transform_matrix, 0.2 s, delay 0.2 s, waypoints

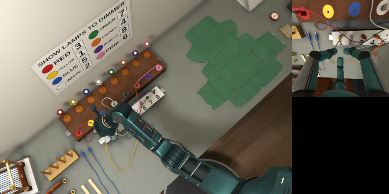R 606 -67 891, -2 9 -100, -84 -54 -3, 20, tips 0 -18 153, 16 9 152, -16 9 152. Base. Camera 352 89 2211, 13 -27 -96, -91 -41 0
matrix: 0.537 -0.843 -0.022 0.606 -0.839 -0.536 0.093 -0.067 -0.090 -0.032 -0.995 0.891; gripper: 0.020; thumb: 0.000 -0.018 0.153; index: 0.016 0.009 0.152; middle: -0.016 0.009 0.152
base: 0.000 0.000 0.000

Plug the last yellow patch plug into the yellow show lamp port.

matrix: 0.615 -0.788 0.011 0.525 -0.715 -0.563 -0.415 -0.052 0.333 0.247 -0.910 0.892; gripper: 0.021; thumb: 0.000 -0.018 0.152; index: 0.015 0.008 0.152; middle: -0.016 0.010 0.152
